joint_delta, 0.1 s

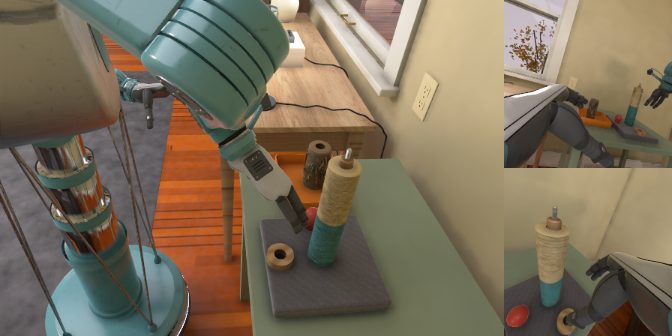R joints 67 63 -119 120 -161 89 2, 343 -401 207, 41 0 -91, 0 -100 0, 78, tips 15 0 124, 21 93 126, 4 93 125. L joints -7 32 -45 81 -5 36 78, 273 66 156, 5 -93 -36, -93 9 -36, 96, tips 15 12 123, 21 -106 124, 4 -106 125. Torso joints 455. Base. Camera 57 -758 674, 39 66 -64, 88 -48 4

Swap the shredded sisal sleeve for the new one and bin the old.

R430423515403522492576501t500500500i500500500m500500500 L500500500499500501500500 B500500500
